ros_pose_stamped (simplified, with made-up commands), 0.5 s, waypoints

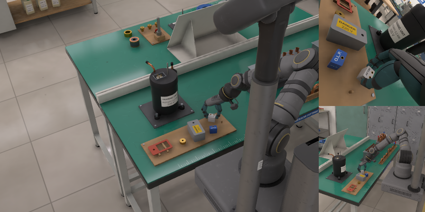R 453 -69 26, 0 0 -100, 70 71 0, 28, tips 13 19 105, 20 59 106, 6 59 106. Base. Camera -506 585 1099, 69 -30 -66, -45 -89 -7
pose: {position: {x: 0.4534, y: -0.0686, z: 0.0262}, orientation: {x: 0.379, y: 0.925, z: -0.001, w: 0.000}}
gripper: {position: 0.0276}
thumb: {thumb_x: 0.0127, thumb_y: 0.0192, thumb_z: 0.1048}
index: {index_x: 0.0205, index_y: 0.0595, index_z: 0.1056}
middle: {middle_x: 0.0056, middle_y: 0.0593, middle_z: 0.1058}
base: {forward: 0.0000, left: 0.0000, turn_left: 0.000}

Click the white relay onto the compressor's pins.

pose: {position: {x: 0.4534, y: -0.0686, z: 0.0262}, orientation: {x: 0.379, y: 0.925, z: -0.002, w: 0.000}}
gripper: {position: 0.0109}
thumb: {thumb_x: 0.0136, thumb_y: 0.0319, thumb_z: 0.1019}
index: {index_x: 0.0195, index_y: 0.0541, index_z: 0.1049}
middle: {middle_x: 0.0056, middle_y: 0.0540, middle_z: 0.1042}
base: {forward: 0.0000, left: -0.0001, turn_left: 0.000}
